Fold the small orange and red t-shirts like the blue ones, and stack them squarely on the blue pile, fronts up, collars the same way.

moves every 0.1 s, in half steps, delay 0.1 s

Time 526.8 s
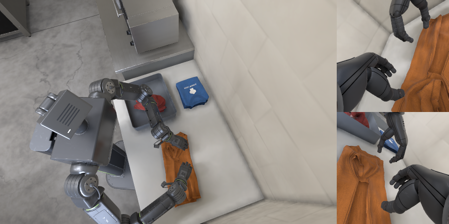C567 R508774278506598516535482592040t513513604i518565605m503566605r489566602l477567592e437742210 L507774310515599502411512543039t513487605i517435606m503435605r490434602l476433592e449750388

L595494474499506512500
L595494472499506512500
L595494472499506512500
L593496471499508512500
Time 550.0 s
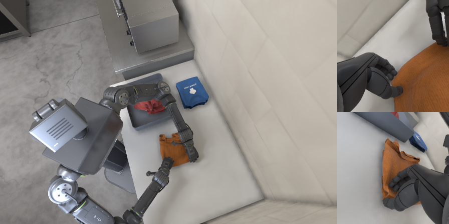C567 R483796289500600500529500596023t513521604i517557605m503556605r489555602l476556592e434734209 L520796300500600500457500590023t512480605i518443605m503446605r490447603l477444592e477737385

Rt500504500i500495500m500495500r500495500l501494500 Lt500493500i500505500m500505500r500506500l500505500
Rt500504500i500495500r500495500l501494500 Lt500493500i500505500m500506500r500506499l500505500
Rt500504500i500494500m500495500r500495500l500494500 Lt500496500i500506500m500506500r500506499l500505500
Rt500505500i500494500m500495500r500495500l500494500 L498504500t500497499i500507500m500506500r500506500l500505500
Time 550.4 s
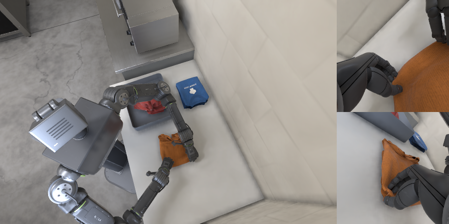C567 R483796289500600500529500596015t513524604i517553606m503552605r489549602l477549592e434734209 L520796300500600500457500590016t512478606i518447606m503452606r490455602l476450592e477737385

Rt500505500i500493499m500495500r500494500l500494500 Li500508499m500506499l501505500
Rt500506500i500492499m500495500r500494500l500495500 Li500509499m500506499r500504500l501505500
Rt500506500i500493499m500495500r500494500 Li499509498m500506499l500505500
Rt500507500i500493499m500494500 Li499509498m500504500l500504500
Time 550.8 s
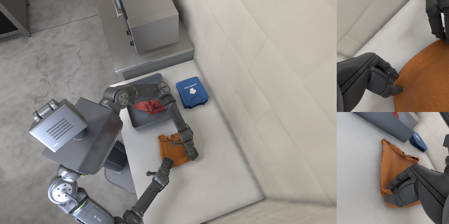C567 R483796289500600500529500596007t513528605i518548606m503547606r489543603l476542592e434734209 L520796300500600500457500590011t512479605i518452607m503458605r490460602l477456592e477737385

Rt500508499i500493498m500494499 Lt501494499i499506498m500501499
Rt500508499i500493498m500493499 Lt503474491i499514494m501505496
Rt501517494i499492497m501495497 Lt506457478i498523488m502511493
Rt505536482i498482492m502489494 Lt508451467i496525484m502514491
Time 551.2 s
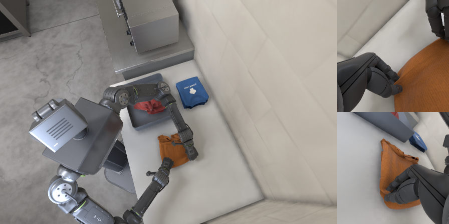C567 R483796289500600500529500596002t512529606i518543606m502543607r489539603l476540592e435734209 L520796300500600500457500590001t513475604i519461604m503461605r490462602l477460592e477738385

Rt508550466i497473485m502484491 Li495523485m502515491
Rt509551461i497471482m500483490 Lt508454467i496526483
Li496528482
Ri497471482 Lt508455468
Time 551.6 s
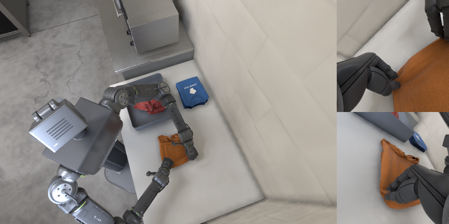C567 R483796288500600500529500596000t512531606i518543606m504544606r489540603l476540592e434734209 L520796300500600500457500590000t513470604i518458605m503460606r490462602l477460592e477738385

Rr501498499
hold
Lt508455467i495529481
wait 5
R498490500500502500500 L500490502
R498476501500504500500e506488491 L499476504500498500500
R497464503500506500500 L499464506
R495456505500506500500 L496456507
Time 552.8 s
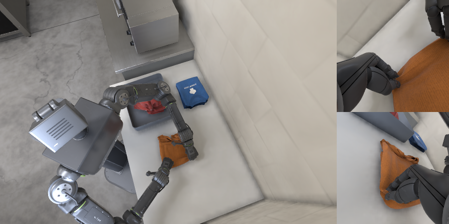C567 R483795288500600500530500595000t512531606i518543606m504544606r489540603l476540592e435733209 L520795300500600500457500590000t513469603i519457606m503460606r490462602l477460592e477737386

R492454506500506500500 L494454507500498500500
R494454507500506500500 L494454507500496500500
R494454507500506500500 L495454505
R497458505500506500500 L497456505500496500500
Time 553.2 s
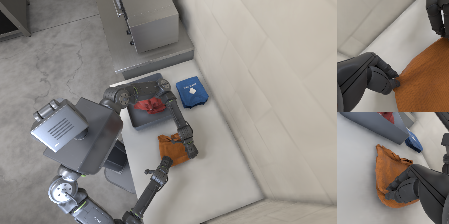C567 R483788289500600500533500594000t512531606i518543606m504544606r489540603l476540592e436731207 L520788301500600500455500589000t513468603i519457606m503460606r490462602l477460592e478734389

R497468503 L497468503
hold
hold
hold
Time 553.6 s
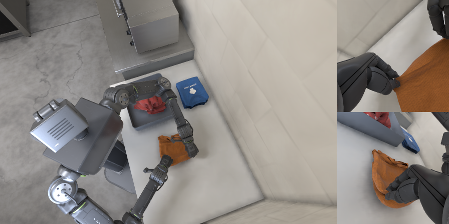C567 R483783290500600500535500594000t512531606i518543606m504544606r489540603l476540592e436729206 L520783302500600500454500589000t513468603i519457606m503460606r490462602l477460592e478733390

L498498500
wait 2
R496490499e500490500 L498488500e504484501
R496474499e500474500 L498472500e504468501
R496452499e500454500 L498452500e504452501
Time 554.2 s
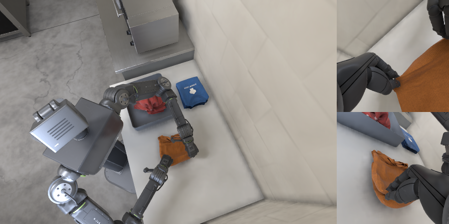C567 R483783290500600500535500594000t512531606i518543606m504544606r489540603l476540592e436729206 L520783302500600500454500589000t513468603i519457606m503460606r490462602l477460592e478733390

R498436500e502442499 L496436499e504442501
R498432500e502438499 L496432501e502440500
R498432500e502438499 L498432500e502440500
R498438500e500440500 L498438500e502442499
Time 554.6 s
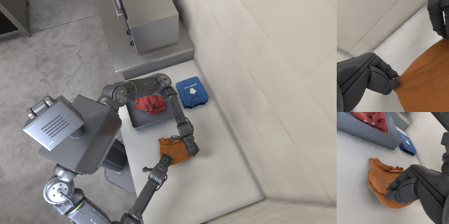C567 R482774290500600500535500594000t512531606i518543606m504544606r489540603l476540592e436722206 L519774302500600500454500589000t513468603i519457606m503460606r490462602l477460592e479724390

R498450500e500444502 L498450500e501444496
R496468499e497460503 L498468500e499460496
hold
hold
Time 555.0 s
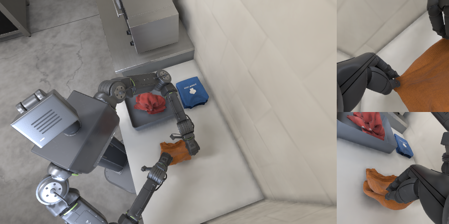C567 R482766290500600500535500594000t512531606i518543606m504544606r489540603l476540592e436712206 L520766302500600500454500589000t513468603i519457606m503460606r490462602l477460592e478715390

L498496500
hold
hold
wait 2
R498498500
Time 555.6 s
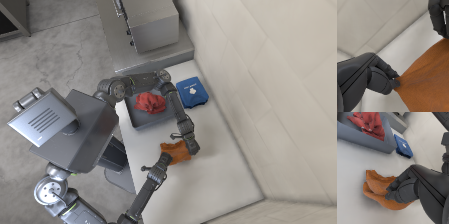C567 R482766290500600500535500594000t512531606i518543606m504544606r489540603l476540592e436712206 L520765302500600500454500589000t513467603i519457606m503461606r490462602l477460592e478715390

Re490516506
Re475540517
R498498501e458564527
Re452574536
Re451574541
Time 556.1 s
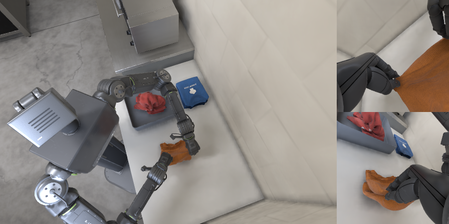C567 R483765290500600500535500594000t512531606i518543606m504544606r489540603l476540592e433716208 L520765302500600500454500589000t513467603i519457606m503461606r490462602l477460592e478715390

hold
R497500497e476532521
hold
hold
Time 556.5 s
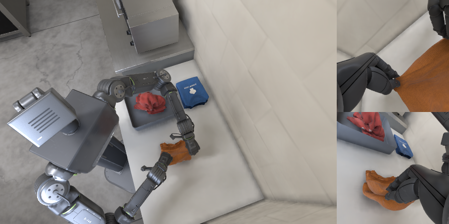C567 R482765290500600500535500594000t512531606i518543606m504544606r489540603l476540592e426726213 L520765302500600500454500589000t513467603i519457606m503461606r490462602l477460592e478715390

hold
hold
hold
R498484500503504495500 L499484498499500498500
R500468500507508489500 L499466496497502497500
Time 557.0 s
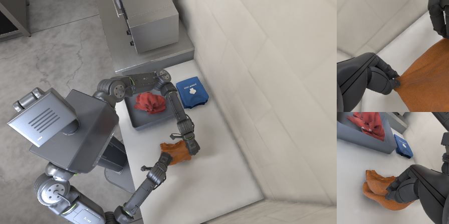C567 R482765290500600500535500594000t512531606i518543606m504544606r489540603l476540592e426727213 L520765302500600500454500589000t513467603i519457606m503461606r490462602l477460592e478715390

R502444500510514484500 L502444492495502495500
R502428500515518479500 L503426486494502492500t507458468
R502416500518522476500 L505416481492504490500
R502414499521524472500 L508414475492504490500
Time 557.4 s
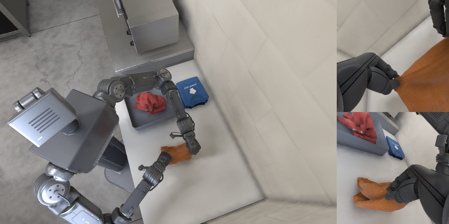C567 R483756291510599507543490590000t512531605i518543606m504544607r489540603l476540592e423727211 L521756300504600497455504589000t513467603i519457606m503461606r490462602l477460592e480712391

R503416497522524470500 L511416472490504489500
R502424492522526470500 L512422468490504489500
R503430488519528474500 L513428462491504487500
R504438484516532477500m501482489 L515436456489506487500
